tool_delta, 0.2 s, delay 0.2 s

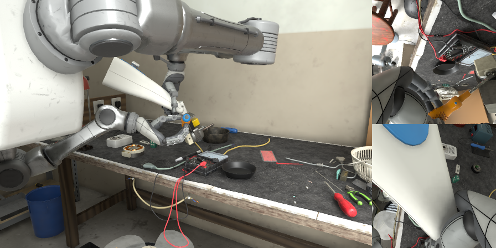R -47 174 970, 19 87 -45, -42 49 77, 9, tips 17 39 131, 26 67 134, 7 61 131, -10 74 130. L -14 197 886, 88 -33 34, -44 -84 31, 18, tips 15 -31 134, 26 -64 135, 7 -67 134, -11 -64 130. Camera 389, 0 22 98, 100 1 0

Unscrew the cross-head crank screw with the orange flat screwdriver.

R501499497500499502491t492528488i499493499m499495498r500488496 L500501494502495501485t493461483i497515494m499514494r500503499
